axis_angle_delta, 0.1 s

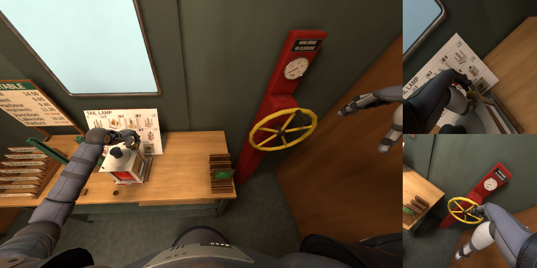R 329 -401 532, 0 0 -100, 100 0 0, 96, tips 15 -12 123, 21 106 124, 4 106 125, -13 107 122, -28 104 102. L 552 323 195, 0 -1 -100, -99 15 0, 23, tips 15 -26 124, 24 -65 125, 6 -64 126, -10 -40 66, -21 -39 59. Base. Camera 126 -4 770, 65 -3 -76, -5 -100 0

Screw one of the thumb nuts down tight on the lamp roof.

right position: 0.1 0.1 0.0; thumb: 0.0 0.0 0.0; index: 0.0 0.0 0.0
left position: 0.0 0.1 -0.1; rotation: 0.02 0.00 -1.00 25.0; gripper: 0.4; thumb: 0.1 -1.5 -0.4; index: -0.1 0.8 -0.2; middle: 0.0 0.5 -0.4; ring: 0.0 0.0 -0.3; little: 0.1 0.0 -0.3
base: 0.0 0.0 0.0
